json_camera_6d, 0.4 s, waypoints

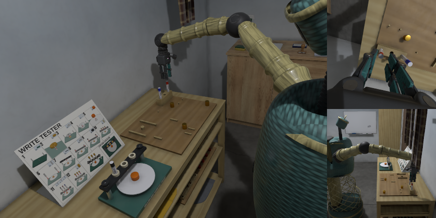R 18 -224 1517, 13 84 52, -51 51 -69, 31. Base. Camera 794, -13 -84 -53
{"arm": {"position": [0.018, -0.224, 1.517], "rotation": [0.848, 0.179, -0.499, -0.513, 0.510, -0.690], "gripper": 0.031}, "base": [0.000, 0.000, 0.000]}

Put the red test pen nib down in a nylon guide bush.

{"arm": {"position": [0.024, -0.180, 1.547], "rotation": [0.848, 0.179, -0.499, -0.513, 0.510, -0.690], "gripper": 0.031}, "base": [0.000, 0.000, 0.000]}
